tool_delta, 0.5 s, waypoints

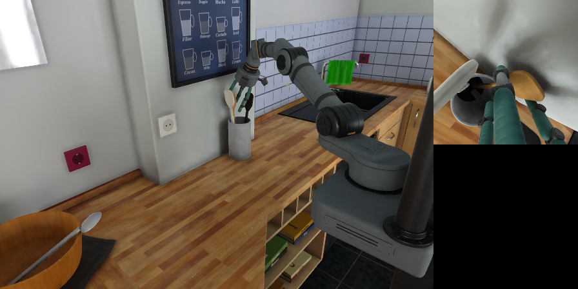R 69 424 1370, -33 88 33, -61 -47 64, 63. Base. Camera 686, -2 42 91, 100 4 0

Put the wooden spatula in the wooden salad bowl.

R500502480496499501461 B500500500
